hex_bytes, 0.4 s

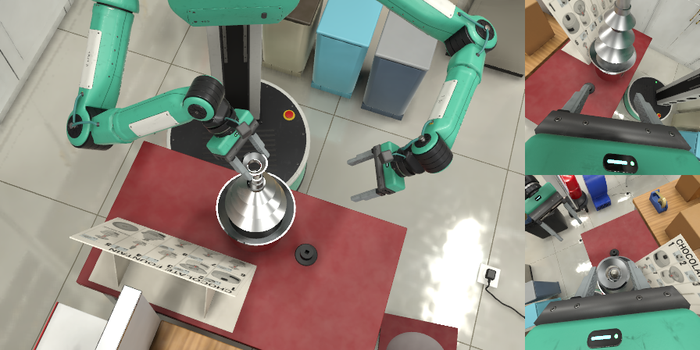R 6 1266 575, 51 79 -35, -56 0 -83, 57. L 249 1386 589, -72 70 -2, -3 0 100, 85. Camera 1683, 2 92 40, 100 -2 0

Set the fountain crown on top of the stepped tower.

7737E39178028017EC93D8048038018008008003B1
